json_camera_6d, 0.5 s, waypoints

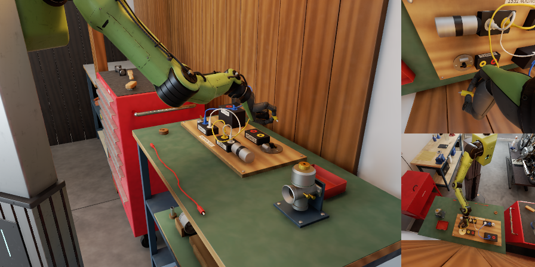R 270 -61 1090, 98 20 -3, -9 58 81, 1, tips 17 36 106, 19 58 108, 6 45 63, -10 43 56. Base. Camera 518, -3 -93 -38
{"arm": {"position": [0.270, -0.061, 1.090], "rotation": [-0.178, 0.791, -0.585, -0.089, 0.580, 0.810], "gripper": 0.001, "thumb": [0.017, 0.036, 0.106], "index": [0.019, 0.058, 0.108], "middle": [0.006, 0.045, 0.063], "ring": [-0.010, 0.043, 0.056]}, "base": [0.000, 0.000, 0.000]}

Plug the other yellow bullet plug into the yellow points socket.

{"arm": {"position": [0.247, -0.076, 1.163], "rotation": [-0.238, 0.969, -0.059, -0.172, 0.018, 0.985], "gripper": 0.000, "thumb": [0.018, 0.041, 0.104], "index": [0.019, 0.054, 0.105], "middle": [0.006, 0.045, 0.063], "ring": [-0.010, 0.042, 0.056]}, "base": [0.000, 0.000, 0.000]}
